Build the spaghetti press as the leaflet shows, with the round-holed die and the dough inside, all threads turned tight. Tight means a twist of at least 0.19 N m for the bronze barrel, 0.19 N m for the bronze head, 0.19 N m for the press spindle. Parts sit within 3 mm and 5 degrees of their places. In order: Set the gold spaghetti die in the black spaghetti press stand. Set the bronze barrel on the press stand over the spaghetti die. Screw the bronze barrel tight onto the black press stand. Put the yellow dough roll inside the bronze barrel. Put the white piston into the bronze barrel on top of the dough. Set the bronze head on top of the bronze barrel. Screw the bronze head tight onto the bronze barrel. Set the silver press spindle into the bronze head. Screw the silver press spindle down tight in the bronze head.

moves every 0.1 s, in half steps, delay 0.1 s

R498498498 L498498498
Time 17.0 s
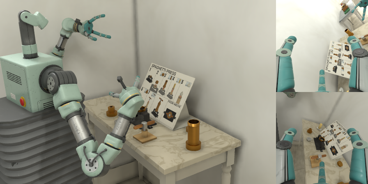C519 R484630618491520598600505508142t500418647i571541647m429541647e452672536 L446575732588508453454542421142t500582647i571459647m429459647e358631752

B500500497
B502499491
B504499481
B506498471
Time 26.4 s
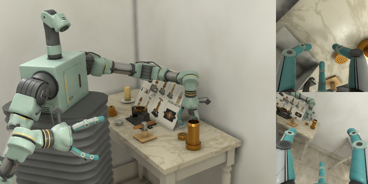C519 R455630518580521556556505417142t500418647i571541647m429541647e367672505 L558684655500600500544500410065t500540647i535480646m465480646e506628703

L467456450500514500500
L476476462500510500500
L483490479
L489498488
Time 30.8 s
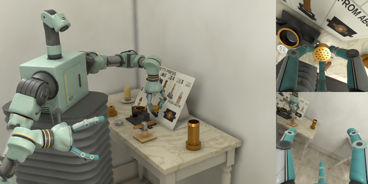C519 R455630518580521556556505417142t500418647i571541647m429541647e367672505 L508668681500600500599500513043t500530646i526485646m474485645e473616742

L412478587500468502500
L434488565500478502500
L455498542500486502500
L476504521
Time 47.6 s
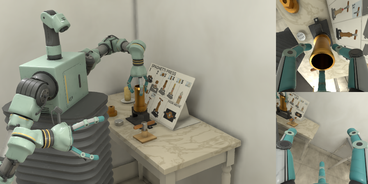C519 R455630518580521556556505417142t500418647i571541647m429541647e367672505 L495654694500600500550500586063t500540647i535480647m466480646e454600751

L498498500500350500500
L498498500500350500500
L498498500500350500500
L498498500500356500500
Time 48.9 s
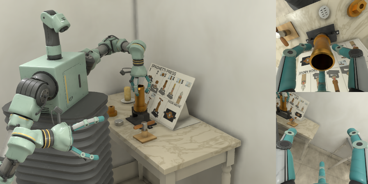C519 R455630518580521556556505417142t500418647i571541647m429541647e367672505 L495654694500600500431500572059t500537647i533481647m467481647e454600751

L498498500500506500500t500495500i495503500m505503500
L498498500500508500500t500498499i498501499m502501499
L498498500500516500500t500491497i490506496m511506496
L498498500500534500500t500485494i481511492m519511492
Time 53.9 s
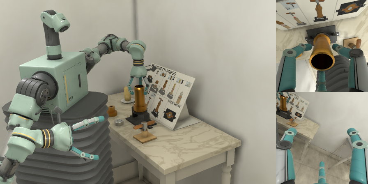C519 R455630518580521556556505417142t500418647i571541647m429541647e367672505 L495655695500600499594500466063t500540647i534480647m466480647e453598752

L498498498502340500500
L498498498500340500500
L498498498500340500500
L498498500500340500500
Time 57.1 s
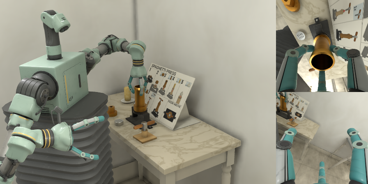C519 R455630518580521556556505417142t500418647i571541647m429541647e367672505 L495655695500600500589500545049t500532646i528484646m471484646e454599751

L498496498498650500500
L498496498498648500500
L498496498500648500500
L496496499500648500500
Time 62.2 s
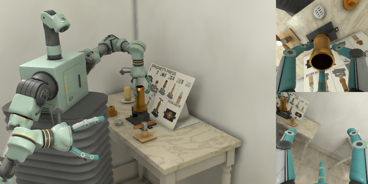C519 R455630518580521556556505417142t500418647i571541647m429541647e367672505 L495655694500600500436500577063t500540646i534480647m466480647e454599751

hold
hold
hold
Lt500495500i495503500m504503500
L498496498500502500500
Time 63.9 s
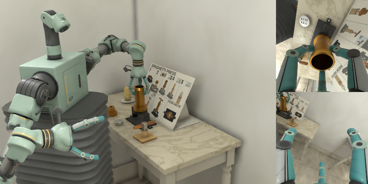C519 R455630518580521556556505417142t500418647i571541647m429541647e367672505 L495655695500600500541500591049t500532646i528484646m471484646e454600751

L498496498500648500500
L498496498500650500500
L498496498500650500500
L498496498500650500500
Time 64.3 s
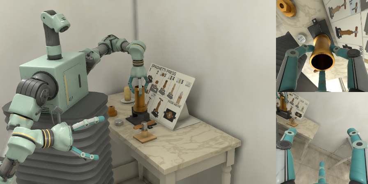C519 R455630518580521556556505417142t500418647i571541647m429541647e367672505 L495655695500600500591500541049t500532646i528484646m471484646e454599751

L498496498500648500500
L498496498498648500500
L498496498498648500500
L496496499500648500500
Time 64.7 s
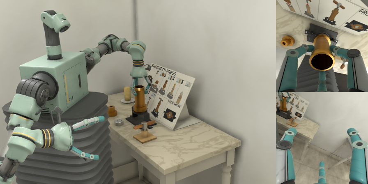C519 R455630518580521556556505417142t500418647i571541647m429541647e367672505 L495655695500600500588500452049t500532646i528484646m471484646e454598751

L496496499500650500500
L496496499500650500500
L496496499500650500500e504506499
L496496499500648500500
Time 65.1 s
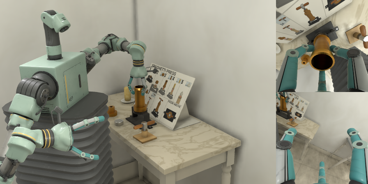C519 R455630518580521556556505417142t500418647i571541647m429541647e367672505 L495655694500600500533500406049t500532646i528484646m471484646e454598751

L496496499500648500500
L496496499500646500500
L496496501500634502500
L496496501500616502500m525511489
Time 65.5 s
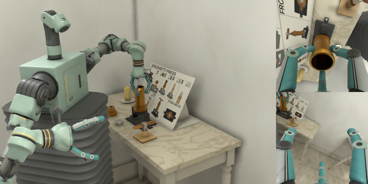C519 R455630518580521556556505417142t500418647i571541647m429541647e367672504 L495655694500600500449500414049t500532646i526482646m470486646e454598751

L496496501500592500500
L496496501500572500500t500482494i480518490m527508490
L498496500500546500500t500483494i483523490m529503490
L498496500500526500500i485527489m529499490
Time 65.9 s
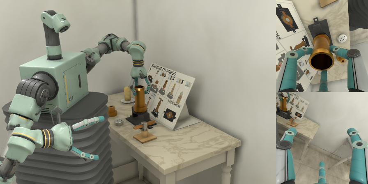C519 R455630518580521556556505417142t500418647i571541647m429541647e367672504 L495656695500600500422500437048t500531645i523475646m469493645e454598751

Lt500484494i487529490m528495491
Lt500485495i489530491m527495492
Li490530491m525496492
Li490530490m524497492
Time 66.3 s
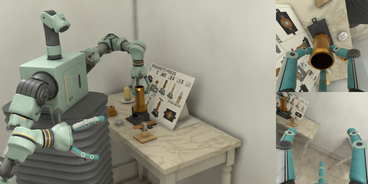C519 R455630518580521556556505417142t500418647i571541647m429541647e367672504 L495655695500600500420500440048t500533646i524478646m472487646e454597751

Lt500492498i491512496m511502497
L497496496500506500500t500499500i499498500m499502500
L497496496500508500500t500501500i500498500m498501500
Lt500502500i502498500m498500500
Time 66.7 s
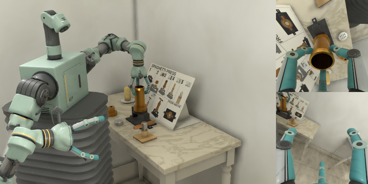C519 R455630518580521556556505417142t500418647i571541647m429541647e367672504 L495655694499600500419500442053t500534646i525475646m469487646e454598751

L498488500t500504500i504499500m498499500
L498472500t500505500i507500500m496496500
L496448503i507502500m497494500
L495422507500496500500i506504500m498495500
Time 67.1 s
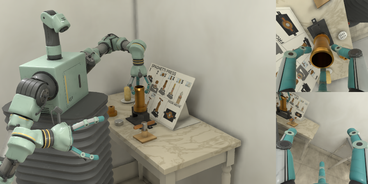C519 R455630518580521556556505417142t500418647i571541647m429541647e367672504 L495650695500600500418500443062t500539646i531476646m465482646e454598751

L490420533500484500500e471472506
L480438571500464500500i502503500e417440515
L471464608500442500500m500499500
L465486628500422500500
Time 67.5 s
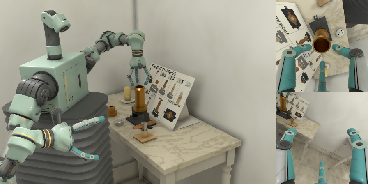C519 R455630518580521556556505417142t500418647i571541647m429541647e367672505 L493642703499600500428500431063t500539646i534480646m465481646e444590753

L462500636500408500500
L462508636500400500500e379466498
L464514636500392500500e397480495
L464518636502388500500e409498496
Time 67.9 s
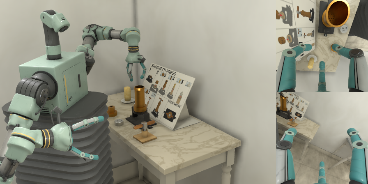C519 R455630518580520556556505417142t500418647i571541647m429541647e367672505 L487642725499600499473499404063t500539646i534480646m465480646e423582753

L464522636502384500500
L462524634502384500500
L464528634502384500500
L464532632502388500500e461518498
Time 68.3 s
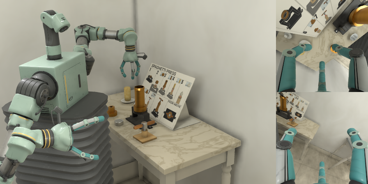C519 R455630518580521556556505417142t500418647i571541647m429541647e367672504 L481647749500600499544499410063t500539646i534480646m465480646e412583752

L465538630502392500500e474526501
L465544628502400500500e480534504
L467550617502412500500
L472556602502428500500
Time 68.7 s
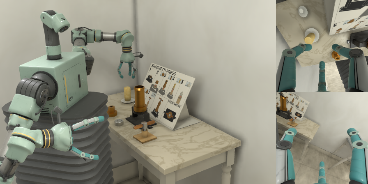C519 R455630518580521556556505417142t500418647i571541647m429541647e367672504 L476655770500600499585499447063t500539646i534480646m465480646e408588753

L478552574502448502500
L487544546502468502500
L493530524502482500500
L496518509502490500500
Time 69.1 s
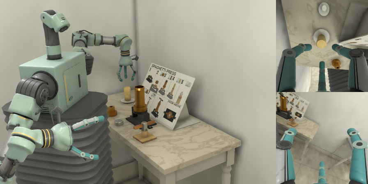C519 R455630518580521556556505417142t500418647i571541647m429541647e367672505 L474662778500600500594500465063t500539646i534480646m465480646e409592754

L499508504
L498504500500498500500
hold
hold
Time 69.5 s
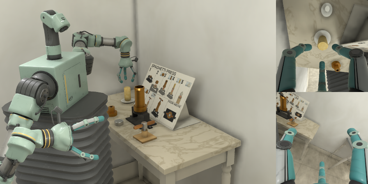C519 R455630518580521556556505417142t500418647i571541647m429541647e367672505 L474663778500600500594500466063t500539646i534480646m465480646e409592754

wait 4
L498496498
hold
hold
L499508496t500499500i498502500m502501500
L499520494t500492499i490506498m511506498
L501536494t500498500i498502500m503501500
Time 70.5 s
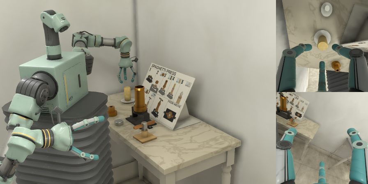C519 R455630518580521556556505417142t500418647i571541647m429541647e367672505 L474665777500600500594500466053t500535646i529483645m470483646e409593754

L501546496t500490498i489507497m512506497e503528504
L499552496t500502501i503498501m497498501
L500552498
L498542498
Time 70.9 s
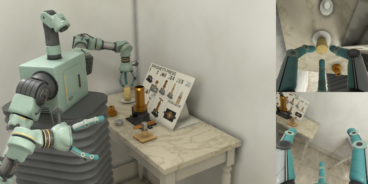C519 R455630518580521556556505417142t500418647i571541647m429541647e367672505 L474673777500600500594500466051t500535646i529483646m471483646e410597754

L500528498
L498514498
hold
hold
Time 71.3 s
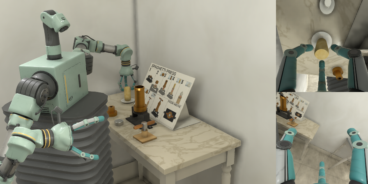C519 R455630518580521556556505417142t500418647i571541647m429541647e367672505 L474677777500600500594500466056t500536647i531482646m469482647e410599755

hold
Lt500495500i497502500m503502500
Lt500487500i490506500m510506500
Lt500487500m510506500
Lt500489500i490506500m510506500
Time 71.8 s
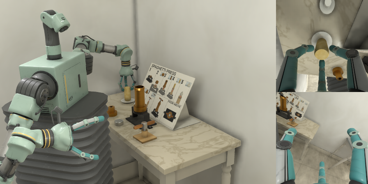C519 R455630518580521556556505417142t500418647i571541647m429541647e367672505 L474677777500600500594500466040t500527647i525485647m476486647e410599755

Lt500498499i499501499m501501499
Lt500496497i495504497m504503497
L498496500
L500478498m504502498
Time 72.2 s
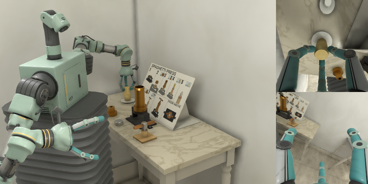C519 R455630518580521556556505417142t500418647i571541647m429541647e367672505 L474677777500600500594500466038t500526646i524486646m476487646e410599755

L502458491
L506436470502502500500
L511418445502504500500e487470495
L516408419500508500500t500495498m504502498
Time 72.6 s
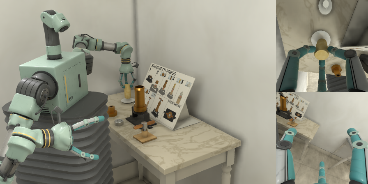C519 R455630518580521556556505417142t500418647i571541647m429541647e367672505 L475669774500600500594500465038t500526646i524486646m477486646e409595754

L521402402500508500500i494504498m505503498
L523402393500510500500t500494498i493505497m506503498
L526402387500512500500e514468497
L527404384498514500500e524472499
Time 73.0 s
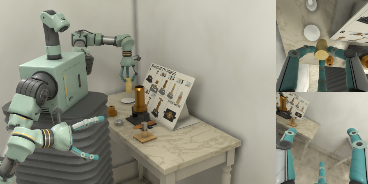C519 R455630518580521556556505417142t500418647i571541647m429541647e367672505 L479654758500600501592500460037t500525646i524486646m477487646e409589753

L527408382498514500500e535478501
L527410382498514500500e547482503
L527412380500514500500
L528414378500514500500
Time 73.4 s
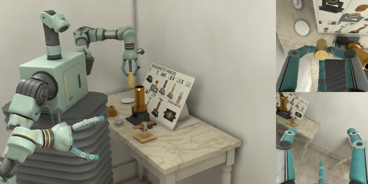C519 R455630518580521556556505417142t500418647i571541647m429541647e367672504 L484639739500600500588500453036t500525646i524486646m478487646e415586753

L528416376500514500500
L528420376498514500500
L528424378498512500500e618508496
L524438397498510500500e615522495
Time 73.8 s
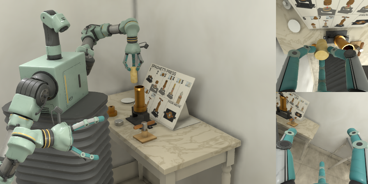C519 R455630518580521556556505417142t500418647i571541647m429541647e367672504 L489626719500600501584501447036t500525646i524486646m478487645e431584754

L518454419498508500500e601528494
L512466438e582520489
L509470445498504498500e569506486
L510474447500504498500e558490484
